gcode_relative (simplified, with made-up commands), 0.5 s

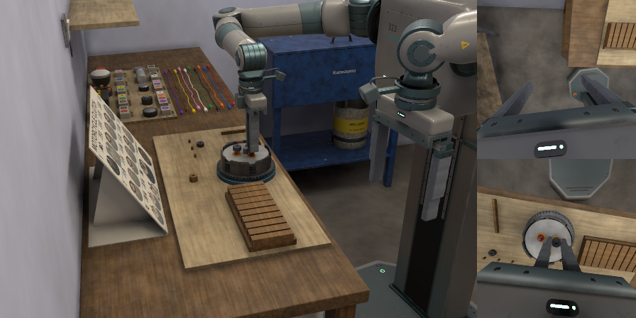R 456 -211 908, -1 0 -100, 17 99 0, 23. L 455 391 1081, 0 0 -100, 0 -100 0, 128. Base. Camera 1021 976 1552, -36 -81 -46, -91 41 -2

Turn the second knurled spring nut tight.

T1 G91 G1 X0.7 Y0.0 Z-0.2 A0.2 B-0.5 C-59.2 S0.2
T2 G91 G1 X0.1 Y0.4 Z-0.2
